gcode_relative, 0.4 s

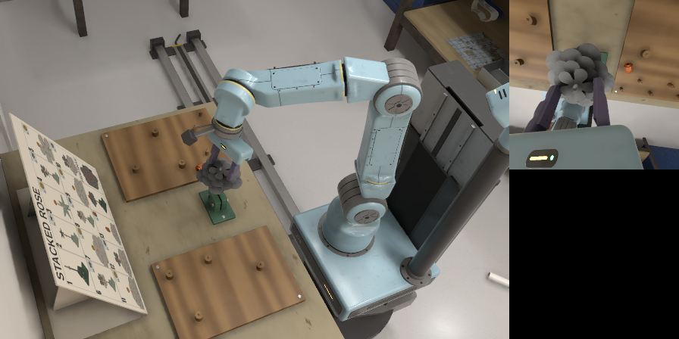R 442 -126 148, 25 10 -96, 32 -95 -1, 51. Camera 799 595 1166, -34 -52 -79, -90 41 11

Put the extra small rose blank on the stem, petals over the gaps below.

G91 G1 X1.0 Y-0.9 Z-0.5 A0.0 B0.0 C0.0 S60.9
